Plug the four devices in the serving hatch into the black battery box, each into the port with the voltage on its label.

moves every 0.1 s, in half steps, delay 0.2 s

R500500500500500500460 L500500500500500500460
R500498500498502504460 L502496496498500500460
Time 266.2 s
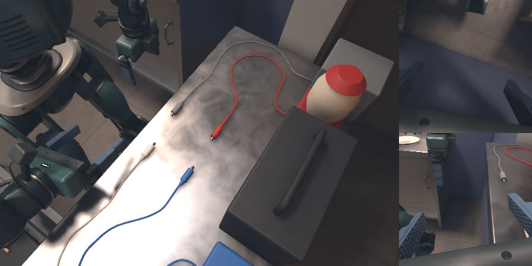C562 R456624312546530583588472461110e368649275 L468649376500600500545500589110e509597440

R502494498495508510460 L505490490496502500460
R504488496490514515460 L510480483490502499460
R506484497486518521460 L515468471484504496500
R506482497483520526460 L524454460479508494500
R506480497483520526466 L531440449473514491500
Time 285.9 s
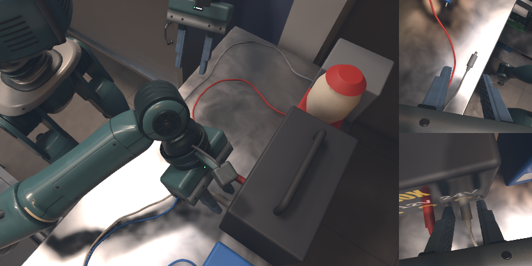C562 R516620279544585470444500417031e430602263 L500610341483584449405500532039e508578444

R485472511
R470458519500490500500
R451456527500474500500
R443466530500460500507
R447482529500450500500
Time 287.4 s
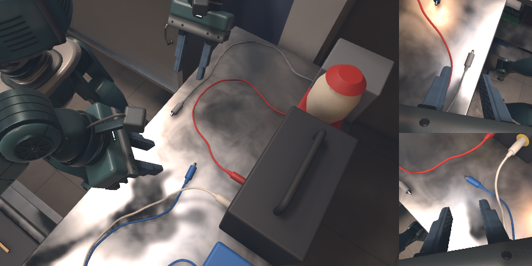C562 R484610295550584522540500408038e403603249 L498614341476584451410500544039e508581442

R454500517500468500500 L494514497500512500500
R460500514502482500500
R473500509500492500500 L500502500
R487500505
hold
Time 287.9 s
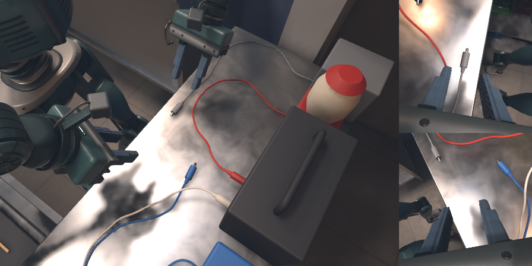C562 R472610300542583536565500424038e395604248 L497619340470584455417500556039e509584439

hold
hold
L495514491
L488532481500502500500e503506486
L483548474e504512478
L483552472500502500500e504518476
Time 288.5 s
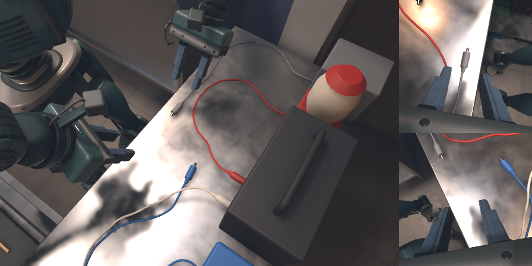C562 R472610300542584536566500425038e394604247 L497619340470584455417500555039e509585439

L484548478e504522476
L490534483e504514484
L493524489
L497512494
L498506498
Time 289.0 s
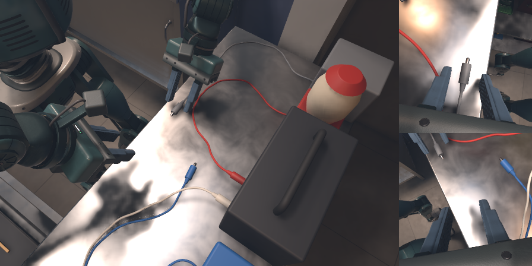C562 R472610300542584536566500425038e394604248 L493632333469584455418500557039e510589434

hold
hold
L498504498500500500462
hold
hold
hold
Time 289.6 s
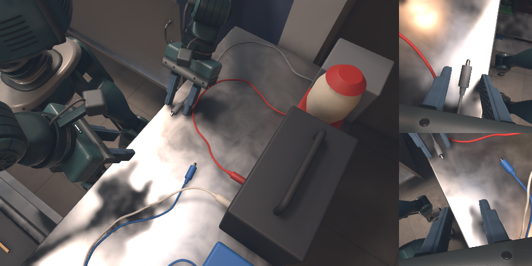C562 R472610300542584536566500425038e394604248 L492633333469584455418500557034e510589433

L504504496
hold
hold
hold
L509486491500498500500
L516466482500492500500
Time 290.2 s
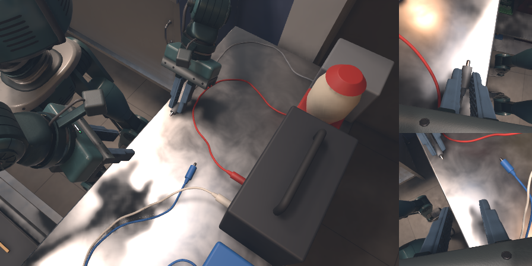C562 R472610300542584536566500424038e394604248 L492633333469584455418500557013e510589433

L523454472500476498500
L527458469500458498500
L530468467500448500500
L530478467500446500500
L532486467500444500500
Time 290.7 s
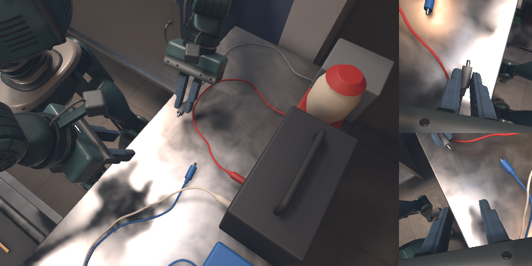C562 R472610300542584536566500424038e394604247 L497625327478584451409500542014e510584430

L531490469498444500500e496466478
L531492469498444500500
L531496469500444500500
L531500469500444500500
L531500469500446500500
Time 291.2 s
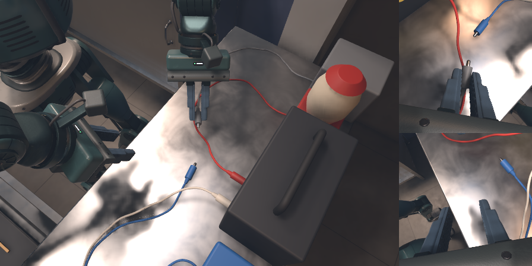C562 R472610300542584536566500424038e394604248 L505622319504584446400500493013e510576424

L533498471498446500500
L533500473500444500500
L533502473500444500500
L533502473500446500500
L535502473498452500500e480488442
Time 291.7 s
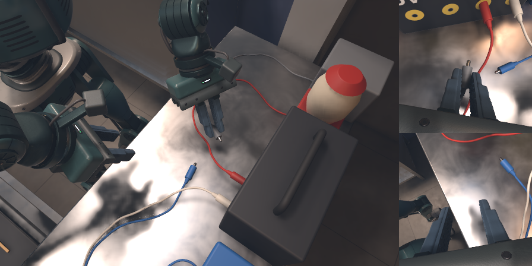C562 R472610300542584536566500424038e394604248 L513622311529584455416500446013e507571411

L535502471498462500500
L533502475500476500500
L526504481
L517502490500498500500
hold
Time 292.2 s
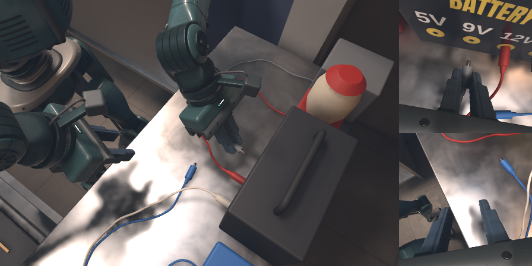C562 R472610300542584536566500424038e394604248 L522622304544584469443500418013e503570396

hold
hold
L507500495
L513500489500498498500
L515502487
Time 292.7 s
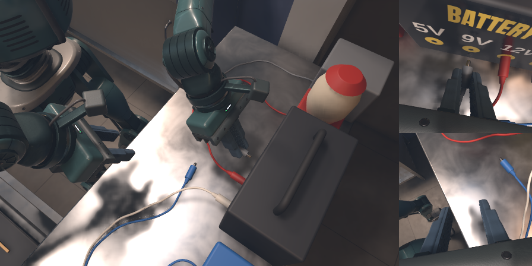C562 R472610300542584536566500424038e394604248 L524622302544584469443500418013e502571395

L513500489
L515500491
L515500489
L519500488
L524500484
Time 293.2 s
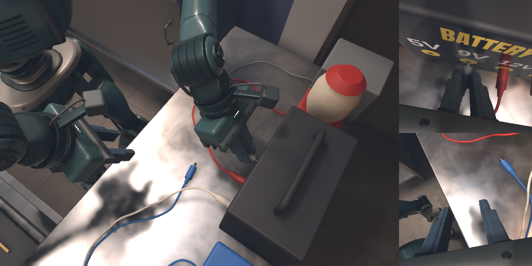C562 R472610300542584536566500424038e394604248 L528623300545584470444501417013e501572392

L524500484
hold
L511500493
L502500498
L498500500
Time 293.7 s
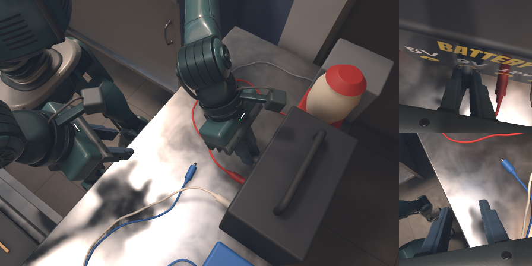C562 R471610300542584536566499425038e394604248 L529623299544585471444501417013e500573389

L498500502
L496500502
hold
hold
L500500500
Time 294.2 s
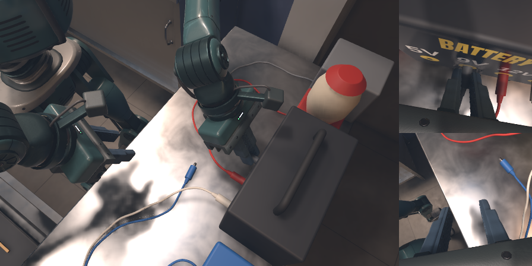C562 R472610300542584536566500424038e394604247 L529623299546584470444501417013e501572391

hold
hold
hold
L500500502500500500518
hold
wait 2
